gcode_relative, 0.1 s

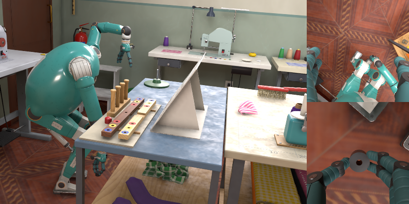R 202 -42 121, -14 -10 -98, -61 79 1, 26, tips 0 -21 145, 12 23 146, -12 21 146. L 353 327 826, 0 1 -100, 59 -81 -1, 126, tips 0 75 145, 12 -74 147, -12 -74 147. Base. Camera 355 -2095 1325, 9 95 -31, 99 -7 7

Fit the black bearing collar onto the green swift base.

T1 G91 G1 X1.7 Y0.3 Z11.6 A0.0 B0.0 C0.0 S10.5
